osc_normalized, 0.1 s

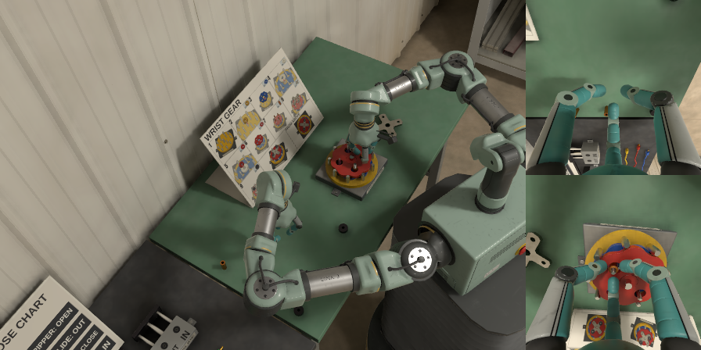R 470 9 83, -1 0 -100, 6 100 0, 22, tips 0 -19 147, 17 9 147, -16 9 146. L 380 380 125, 0 0 -100, -62 -78 0, 26, tips 0 21 146, 18 -11 147, -18 -10 146. Base. Camera -390 770 1676, 51 -24 -82, -56 -82 -11

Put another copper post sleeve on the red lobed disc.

[-0.002, -0.001, 0.056, 0.000, 0.000, 0.000, 0.68, 0.000, 0.000, 0.000, 0.000, 0.000, 0.000, 0.000, 0.000, 0.000, -0.006, 0.030, -0.011, 0.000, 0.000, 0.000, 0.64, 0.000, 0.000, 0.000, 0.000, 0.000, 0.000, 0.000, 0.000, 0.000, 0.000, 0.000, 0.000]
